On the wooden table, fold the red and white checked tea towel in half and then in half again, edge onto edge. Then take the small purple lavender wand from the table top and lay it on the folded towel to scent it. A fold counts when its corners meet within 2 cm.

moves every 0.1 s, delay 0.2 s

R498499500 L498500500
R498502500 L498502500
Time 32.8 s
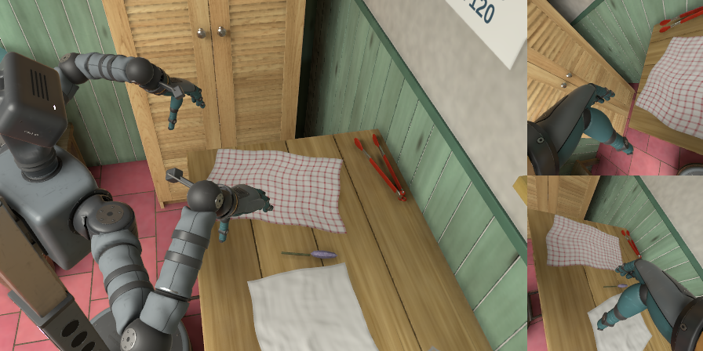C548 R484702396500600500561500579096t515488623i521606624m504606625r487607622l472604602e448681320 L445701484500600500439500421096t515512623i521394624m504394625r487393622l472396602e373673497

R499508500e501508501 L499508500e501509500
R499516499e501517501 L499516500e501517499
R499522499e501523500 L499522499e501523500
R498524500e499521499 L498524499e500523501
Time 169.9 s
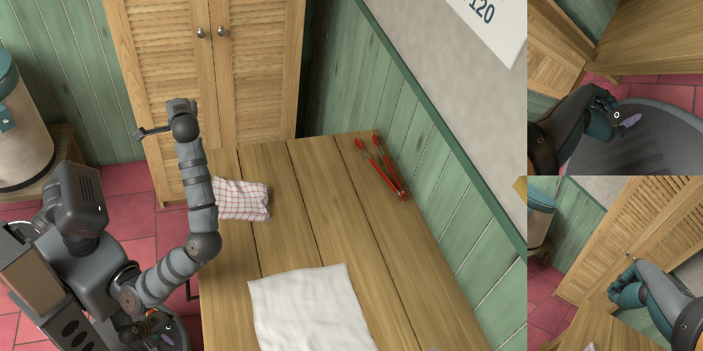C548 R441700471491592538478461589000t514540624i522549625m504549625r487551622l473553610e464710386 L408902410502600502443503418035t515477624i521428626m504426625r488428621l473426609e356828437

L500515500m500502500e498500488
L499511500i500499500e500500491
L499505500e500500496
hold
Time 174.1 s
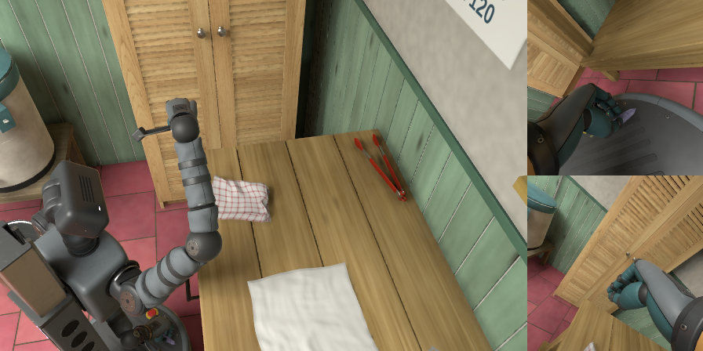C548 R441700471491592538478461589000t514540624i522549625m504549625r487551622l473553610e464710386 L408906410502600502444502417007t515463623i521442625m504441625r488444621l473443609e350829431

Lt500498501i500503500m500504500
Ri500502500 L500500500t500499500i500501500m500501500r500496500l500498500
Lt500507500i500493500m500491500r500486501l499488500
Lt500513500i500487500m500488500r500482500l500483500
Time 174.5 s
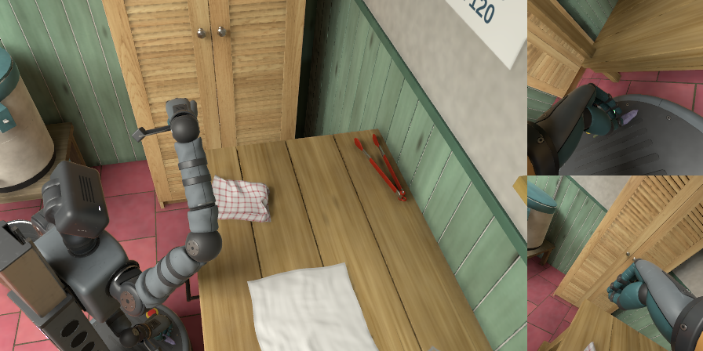C548 R441700471491592538478461589000t514540624i522549625m504549625r487551622l473553610e464710386 L408904410502600502444503417003t515463625i521444625m504446625r488449622l473447609e349829431

Lt500512500i500488500m500488500
Lm500492500l500491500
Lr500497500l500496500
Lr500499500
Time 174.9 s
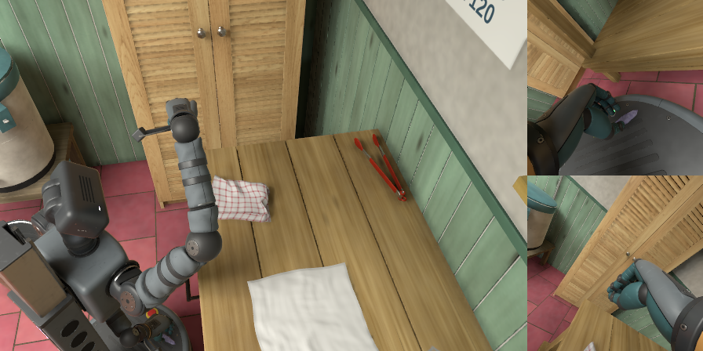C548 R441700471491592538478461589000t514540624i521549625m504549625r487551622l473553610e464710386 L408904410502600502444503417027t515474625i521431625m504433625r487431622l473431609e350829431

hold
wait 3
L499503500
L499507500
L500509500e500499492
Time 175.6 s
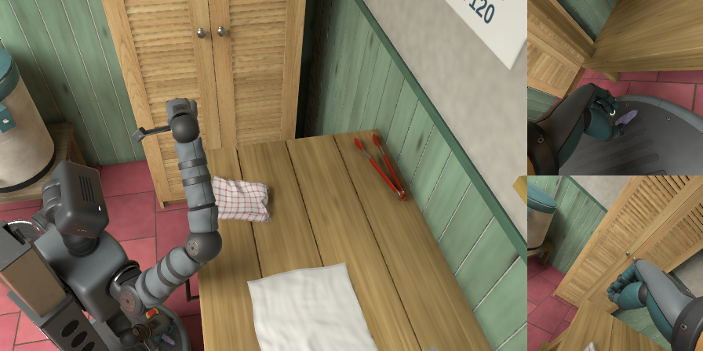C548 R441700471491592538478461589000t514540624i521549625m504549625r487551622l473553610e464710386 L408904410502600502444503417031t515476624i521430625m504430625r487430622l473428609e350829431

L500510499e500499490
L500510499
L500509500
L500505500
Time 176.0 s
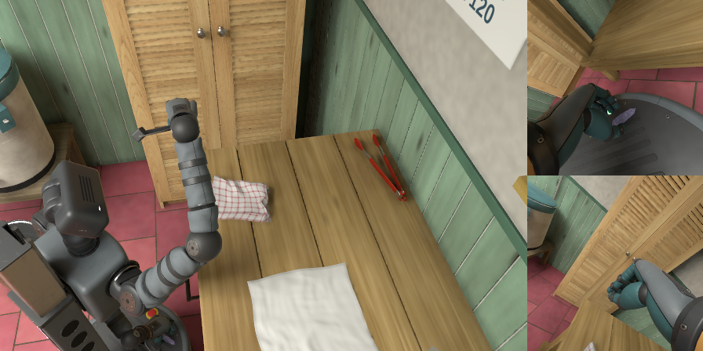C548 R441700471491592538478461589000t514540624i521549625m504549625r487551622l473553610e464710386 L408909410502600502444503417031t515476624i521430625m504430625r487430622l473428609e350828428

hold
hold
hold
L499501500
hold
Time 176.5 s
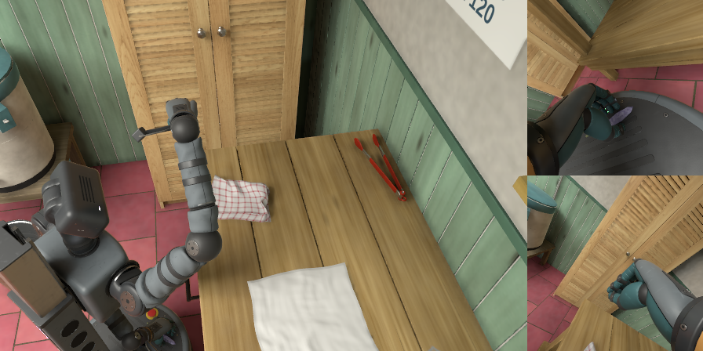C548 R441700471491592538478461589000t514540624i521549625m504549625r487551622l473553610e464710386 L409910410502600502444503417031t515476624i521430625m504430625r487430622l473428609e351828427

L500500500
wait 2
L499493501499498500500
L498487502499495500500
L497486502499494501500
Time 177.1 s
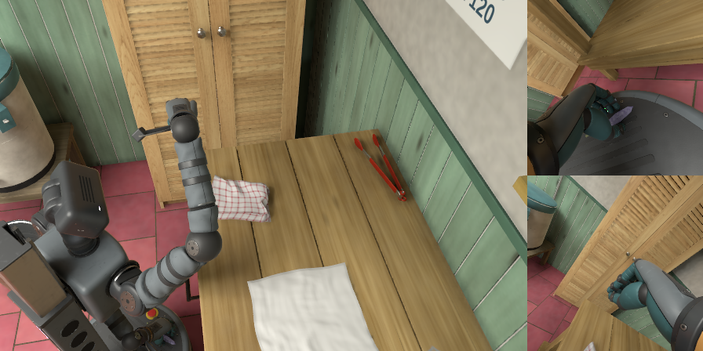C548 R441700471491592538478461589000t514540624i521549625m504549625r487551622l473553610e464710386 L408910410502600502444502417031t515476624i521430625m504430625r487430622l473428609e350828428

L497488502499495501500
L498493502
hold
hold
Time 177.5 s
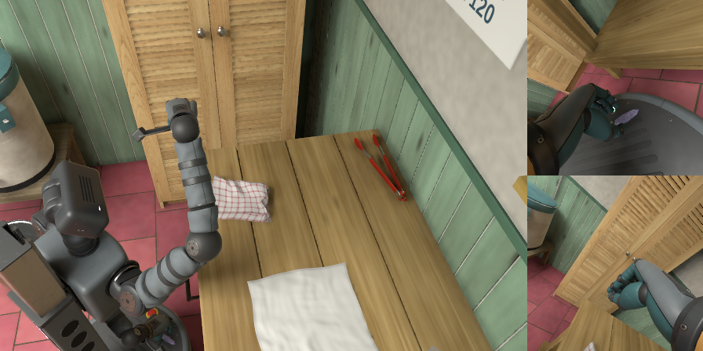C548 R441700471491592538478461589000t514540624i521549625m504549625r487551622l473553610e464710386 L407905411501600500451500413031t515476624i521430625m504430625r487430622l473428609e348829429

hold
Lt499504501i499495502m500504498r500501500
Rt500503498 Lt500515502i498483502m501517486r501513493l501505499
Ri501502500 Lt500527501i496472500m501523470r502526476l504521489
Lt500530498i495472497m502519461r502528456l507534469
Lt500521496i496482496m501508466r503516458l504525459
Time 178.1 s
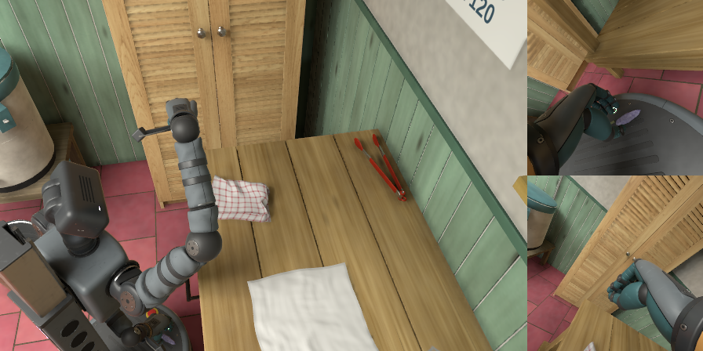C548 R441700471491592538478461589000t514540624i521549625m504549625r487551622l473553610e464710386 L407905411501600500451500413040t515485626i520418628m505443616r488439617l473431608e348829429

Lr501504474l502510464
Ri500502500 Lt500504499m500501492l500500482
Rt501504499 Lm500501497r500500495l501499493
Ri500502500 Lt500494501i500503501r500499496
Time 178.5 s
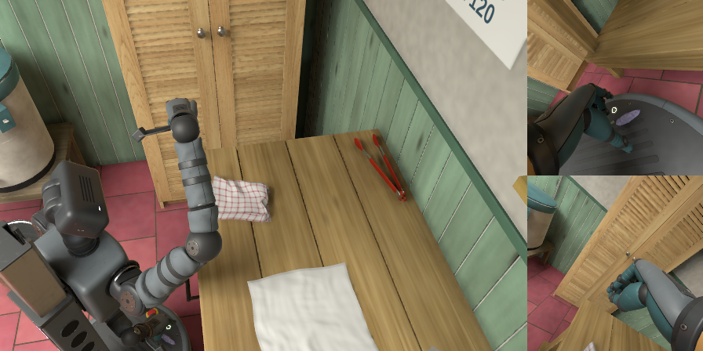C548 R441700471491592538478461589000t514540623i522549625m504549625r487551622l473553610e464710386 L407905411501600500451500413071t515511623i515395624m506456576r490461571l478462564e348829429

Lt500487501i500508501
Lt500485500i500511501
Lt500488495i500512499
Lt500489489i500513491
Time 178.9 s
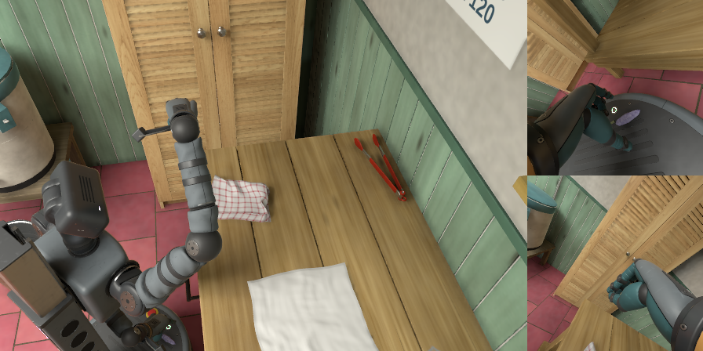C548 R441700471491592538478461589000t514540623i522549625m504549625r487551622l473553610e464710386 L407905411501600500451500413059t515502624i515401625m506457574r490460566l479461560e348829429

Lt501489484i501514484
Lt501491487i501511485
Lt501489492i501509491
Lt500497497i500503497
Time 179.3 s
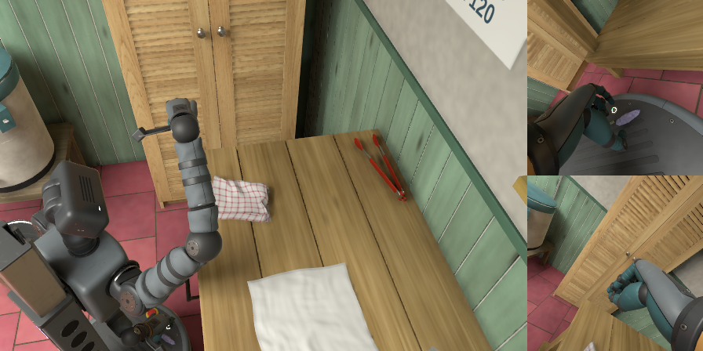C548 R441700471491592538478461589000t514540623i522549625m504549625r487551622l473553610e464710386 L407905411501600500451500413033t516486611i516420613m506457574r491460566l479461560e348829429

Lt500496499i500504499
Lt499501500i500501500
Lt500498499i501503499m500500497r500500497l500500498
Lt500498500i500502500m501500500r499500500l500500499
Lt500499500i500502500r499500500
Lm500500502r500500501l500500501
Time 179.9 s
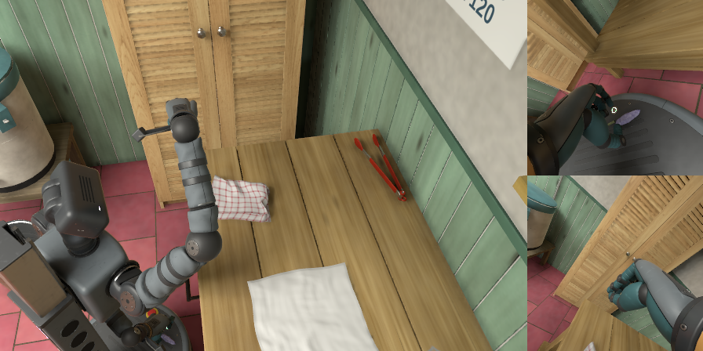C548 R441700471491592538478461589000t514540623i522549625m504549625r487551622l473553610e464710386 L407905411501600500451500413021t516478606i517428607m506457573r490460565l479461559e348829429

Lt500499500i500501500
Lt501497499i501503499m500500497r500500498l500500498
Ri500502500 Lt501499500i500500501m500500499r500500501l501500500
Li500499501m500500501r500500501l500500501
Lm500500502
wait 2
L500505499499500496500
L501511499497500493500
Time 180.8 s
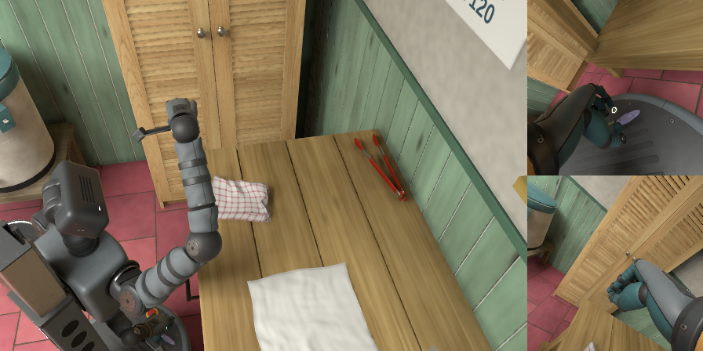C548 R441700471491592538478461589000t514540623i521549625m504549625r487551622l473553610e464710386 L407905411501600500451500413019t517477606i517429608m506457574r490460566l478461560e348829429

L500513499497500493500
L500514499498500494500
L500514499498500496500
L500513500
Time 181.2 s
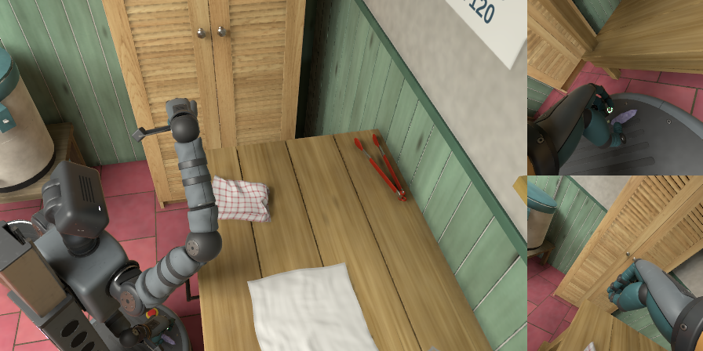C548 R441700471491592538478461589000t514540623i521549625m504549625r487551622l473553610e464710386 L408909411509600497451502413020t517477606i517429608m506457574r490460566l478461560e348829429

L500511500
L499508500
L499504500
L500501499
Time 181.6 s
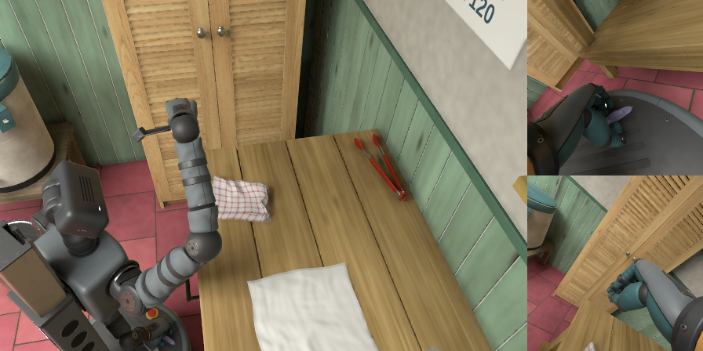C548 R441700471491592538478461589000t514540623i521549625m504549625r487551622l473553610e464710386 L408915410512599496451502413020t517477606i517429608m506457574r490460566l478461560e350828427

hold
L500500500
hold
hold
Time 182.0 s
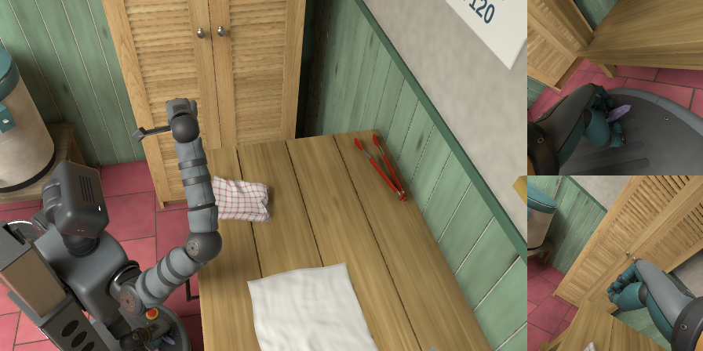C548 R441700471491592538478461589000t514540623i521549625m504549625r487551622l473553610e464710386 L408916410512599495451502413020t517477606i517429608m506457574r490460566l478461560e351828426

Lt500495501i500505500
hold
Lt500496500i500505500
Li501505500
Lt501499500i501505500
Lt501498500i501505500
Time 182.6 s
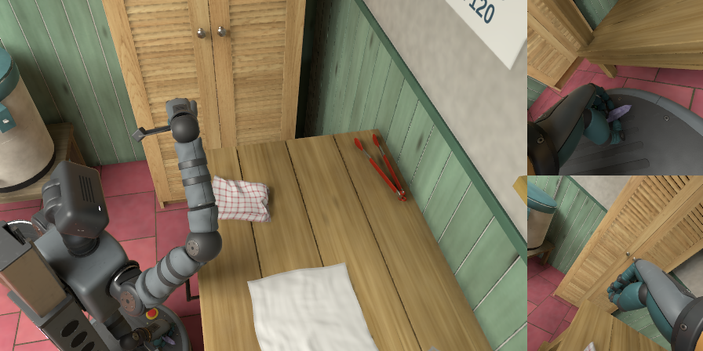C548 R441700471491592538478461589000t514540623i521549625m504549625r487551622l473553610e464710386 L408916410512599496451502413012t517472607i517435608m506457574r490460566l478461560e351828426

Lt500498500i500501500
L499501500t500499499i500502499m500500499r500500499l500500499
Li500502498m500500497r500500497l501500497
Lt500498499i500504498
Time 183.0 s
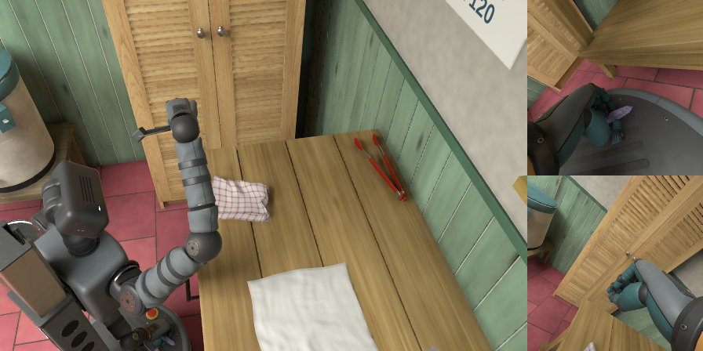C548 R441700471491592538478461589000t514540623i521549625m504549625r487551622l473553610e464710386 L408916410512599496451502413010t518472607i518437608m506457574r490460566l478461560e351828426

Lm500500497r500500497l501500497
Lm500500497l500499498
hold
L500499500m500500498r500499498l500499499
L500497500
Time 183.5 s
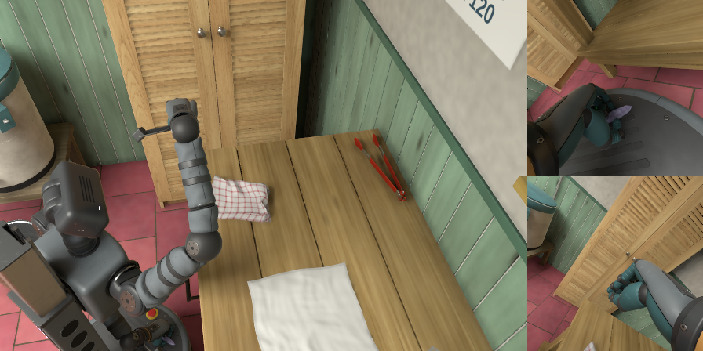C548 R441700471491592538478461589000t514540623i521549625m504549625r487551622l473553610e464710386 L408916410512599495451502413009t518471606i518438608m507457570r490460562l479460556e351828426

L500495500
L499495500
L500494500
L500493500
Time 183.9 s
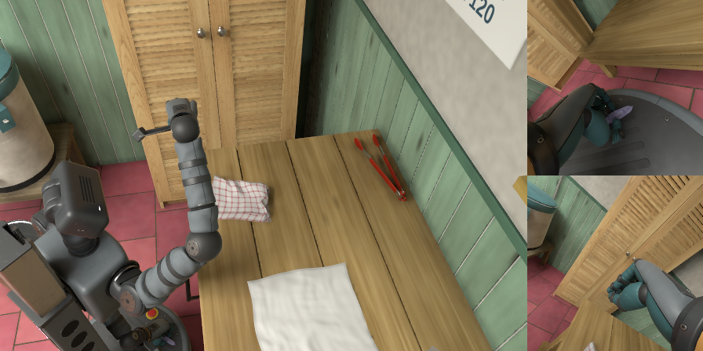C548 R441700471491592538478461589000t514540623i521549625m504549625r487551622l473553610e464710386 L408914410512599495451502413008t518470606i518439607m507457568r490459561l479460555e349828427

L499492500
L499493500
L500496500
hold
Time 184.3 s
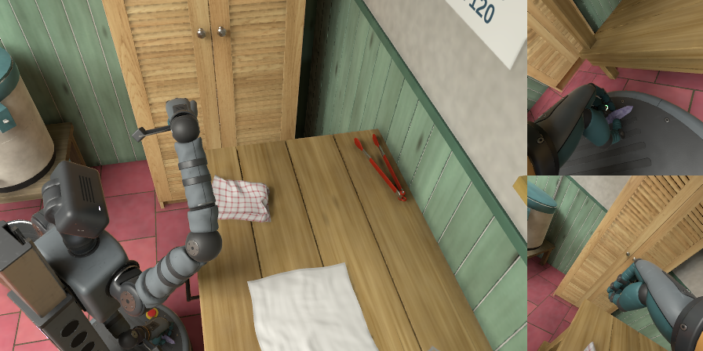C548 R441700471491592538478461589000t514540623i521549625m504549625r487551622l473553610e464710386 L408911410512599496451502413008t518470606i518439607m507457568r490459561l479460555e347829429

hold
L500498500
L500496500
L499495500
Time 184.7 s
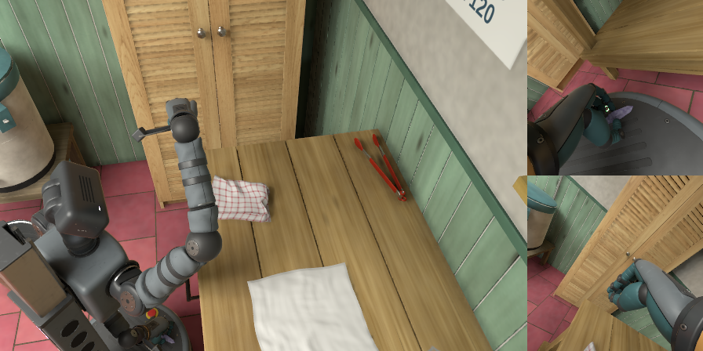C548 R441700471491592538478461589000t514540623i521549625m504549625r487551622l473553610e464710386 L408910410512599496451502413008t518470606i518439607m507457568r490459561l479460555e347829429

L499494499
L500494499
L500494500
L499495500
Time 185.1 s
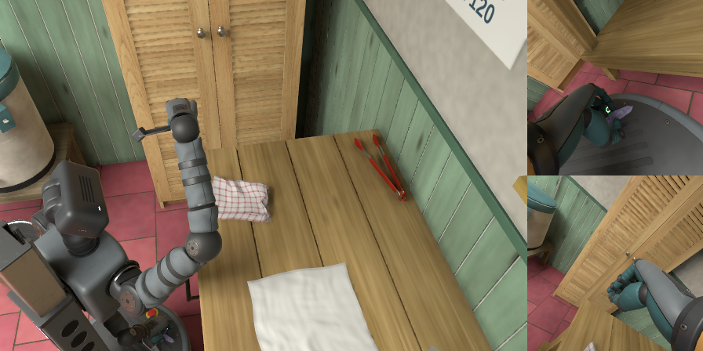C548 R441700471491592538478461589000t514540623i521549625m504549625r487551622l473553610e464710386 L408908410512599495451502413008t518470606i518439607m507457568r490459561l479460555e346829429

L499495500e500500504
L500495500
L500495501
L500497500
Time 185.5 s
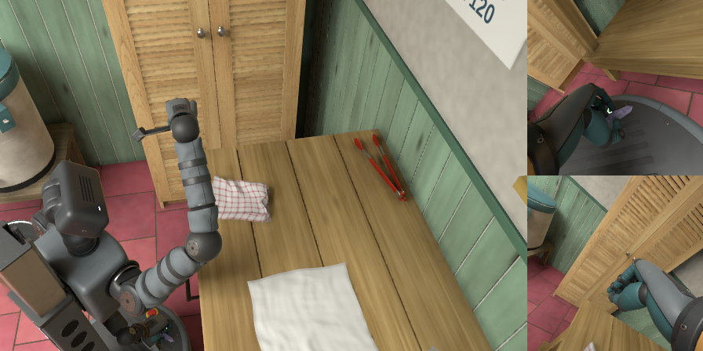C548 R441700471491592538478461589000t514540623i521549625m504549625r487551622l473553610e464710386 L408905410512599496451502413008t518470606i518439607m507457568r490459561l479460555e345829431

hold
hold
hold
R498498500 L500499500
R498495500e500496501 L500495500e500496500
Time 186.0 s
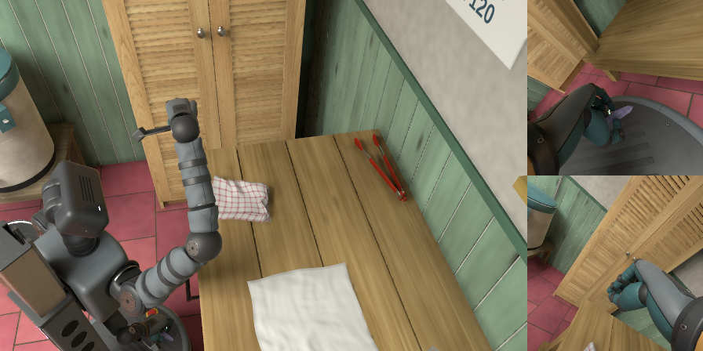C548 R441700471491592538478461589000t514540623i521549625m504549625r487551622l473553610e464710386 L408905410511599496451502413008t518470606i518439607m507457568r490459561l479460555e345829431

R498490500e500490500 L499490500e500490500
R499485500e501485500 L499485500e501484500
R499480499e500481500 L499481500e500481500
R499476499e498479502 L500476500e499480501
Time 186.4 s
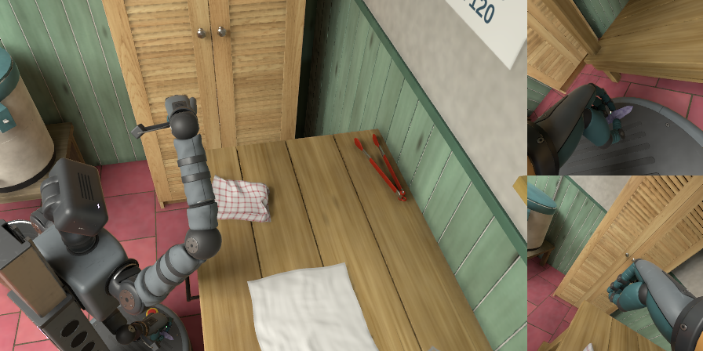C548 R441696472491592538478461589000t514540623i521549625m504549625r487551622l473553610e464706386 L408900410512599495451502413008t518470606i518439607m507457568r490459561l479460555e345825431

R498475500e498478503 L500475500e498480501
R498477500e499479502 L499477500e499480500
R499479500e500480500 L499480500e500480500
R499480500e500480500 L499480500e500480500
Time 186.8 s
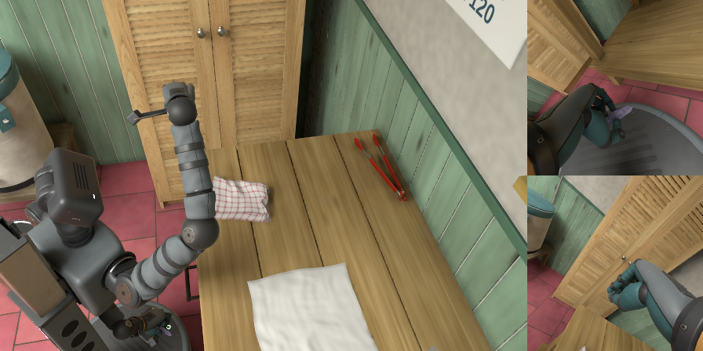C548 R441685471491592538478461589000t514540623i521549625m504549625r487551622l473553610e463696387 L408890410512599495451502413008t518470606i518439607m507457568r490459561l479460555e344816431

R498479500e500480501 L500479500e500480500
R498480500e501481500 L500481500e501480500
R498481500e501480500 L499481500e501480500
R499479500e500480500 L499479500e500480500
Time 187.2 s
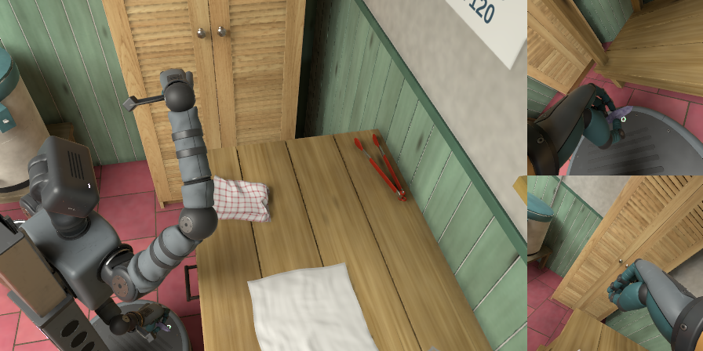C548 R441676471491592538478461589000t514540623i521549625m504549625r487551622l473553610e463687387 L408881410512599496451502413008t518470606i518439607m507457568r490459561l479460555e344807431

R499480499e500480500 L499480500e500480500
R498480499e500480500 L500480500e501480500
R498480500e500480500 L500480500e501480500
R498480500e500480501 L500480500e500480500
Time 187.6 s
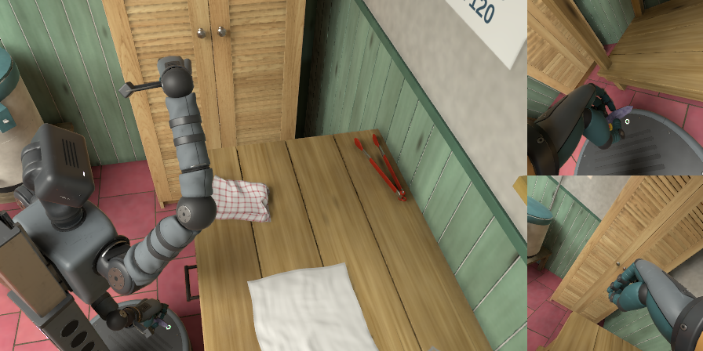C548 R441667471491592538478461589000t514540623i521549625m504549625r487551622l473553610e463678387 L408872410511599496451502413008t518470606i518439607m507457568r490459561l479460555e344798431

R498480500e501481500 L499481500e500480499
R498480500e501480500 L499480499e500480500
R498480500i500501500e500480500 L499480499e501480500
R499480499e500480500 L500480500e501480500
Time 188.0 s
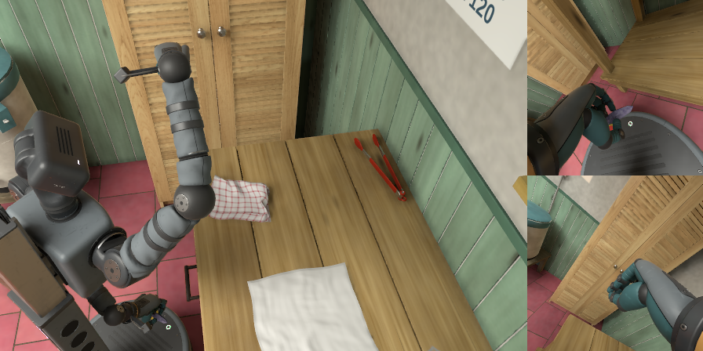C548 R441659471491592538478461589000t514540623i521549625m504549625r487551622l473553610e463669387 L408863410512599495451502413008t518470606i518439607m507457568r490459561l479460555e344789431

R499480500e500480500 L500480501e500480500
R498481500e501481500 L499481500e501480500
R498485500e503483498 L499486500e503480499
R498490500e503488498 L499491500e503485498
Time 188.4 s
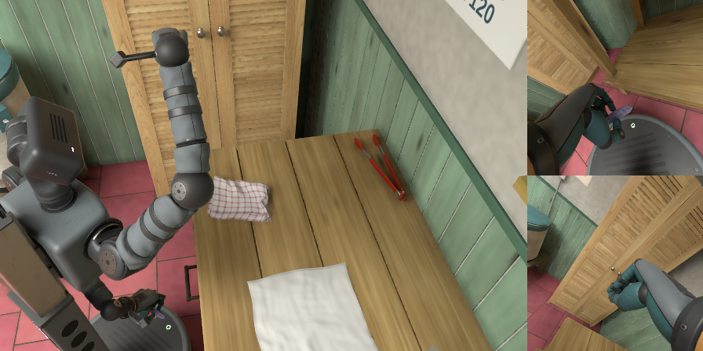C548 R441650471491592538478461589000t514540623i521549625m504549625r487551622l473553610e463660386 L408854410512599495451502413008t518470606i518439607m507457568r490459561l479460555e344780431

hold
hold
L500499500
R498499499
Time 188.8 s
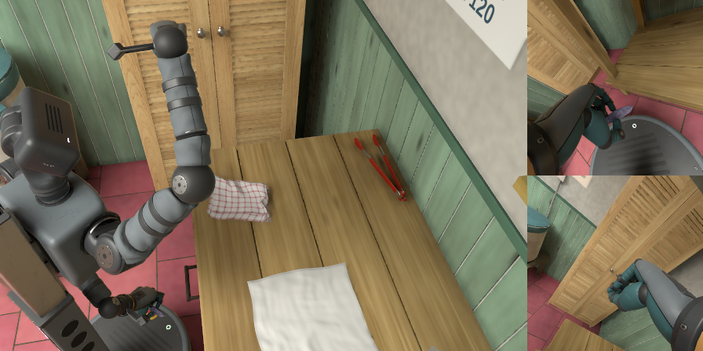C548 R441648472491592538478461589000t514540623i521549625m504549625r487551622l473553610e464657386 L408852410512599496451502413008t518470606i518439607m507457568r490459561l479460555e345776431

hold
R499500498i501502500 L499499500
R505505493499501500500 L499494506
R514511486498503499500 L499489514500501500500
R521517480498504499500i500502500 L499483522500502500500
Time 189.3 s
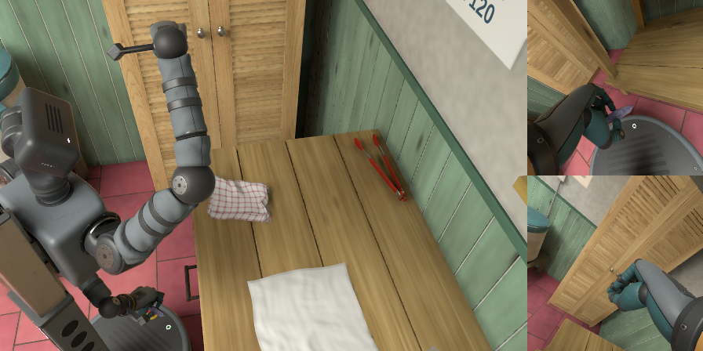C548 R441648471491592538478461589000t514540623i522549625m504549625r487551622l473553610e465658384 L408851411512599495451502413008t518470606i518439607m507457568r490459561l479460555e344776432

R523519476497504500500 L499478528
R524520475496504500500e511514476 L499476532500502500500
R524521475496504499500 L499474534501503499500
R524520475497504499500 L498474535501503499500e487493532
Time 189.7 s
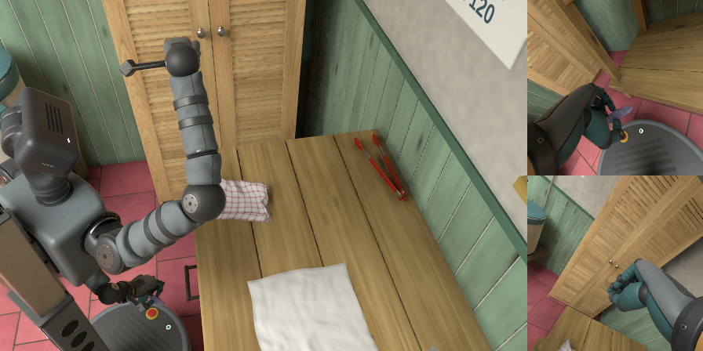C548 R451656462493594535483465592000t514540623i522549625m504549625r487551622l473553610e471664374 L408843421511599495449501414008t518470606i518439607m507457568r490459561l479460555e338775443

R524520476497504499500 L498474534500502500500e489492532
R525521476496504499500 L499474535500502500500
R525520475496504499500 L499474535500503500500
R524520475496504499500 L499474534500503500500
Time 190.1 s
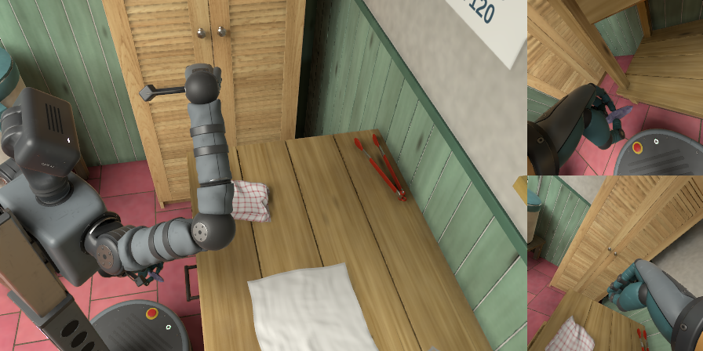C548 R463666451496595530489469594000t514540623i522549625m504549625r487551622l473553610e475673365 L408832437511599495445502416008t518470606i518439607m507457568r490459561l479460555e332772457

R524521475496505500500 L499473534500502500500
R524521475497505500500 L498473534500502500500
R525520475497504499500e501518483 L498474535501502499500e492481528
R525520476496504499500e500516485 L499474534501503499500
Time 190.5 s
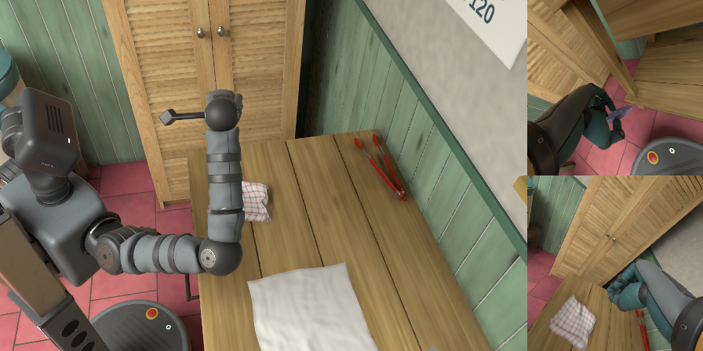C548 R475675439499597526495474597000t514540623i522549625m504549625r487551622l473553610e477683357 L408820452511599494442502419008t518470606i518439607m507457568r490459561l479460555e327765468

R524520476496504500500 L499474534500503500500
R525521475497504500500 L498474535500502500500
R525521475497504500500 L498473534500502500500
R525520475496504500500 L499472533500503500500
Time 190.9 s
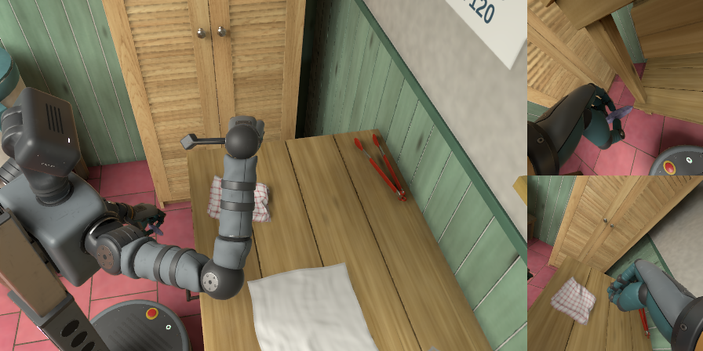C548 R487685428500598521501479598000t514540623i522549625m504549625r487551622l473553610e478691350 L407808468511599494439502421008t518470606i518439607m507457568r490459561l479460555e324756480

R525520475496504500500 L499472533
R524520476496505499500 L499469530500502500500
R524520476497505499500 L499465525500502500500
R522518477497504500500 L500462521500502499500e497475514
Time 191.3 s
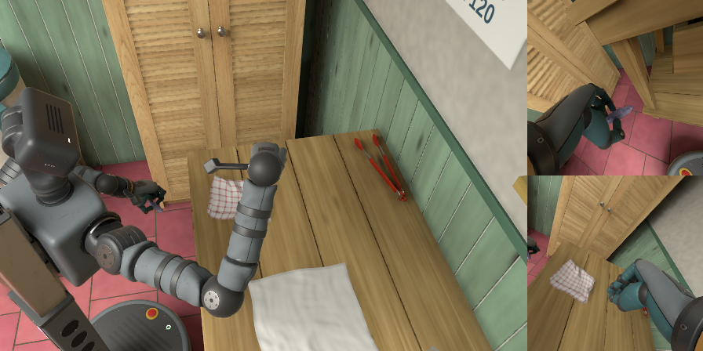C548 R499694417501599516508484598000t514540623i522549625m504549625r487551622l473553610e477699346 L407796482511599494436502423008t518470606i518439607m507457568r490459561l479460555e320745487

R520516480497503500500 L500461518500502500500
R517514483497503500500 L500460517500502500500
R513511486 L500461516500502500500
R506506492499501500500 L501460516500502500500
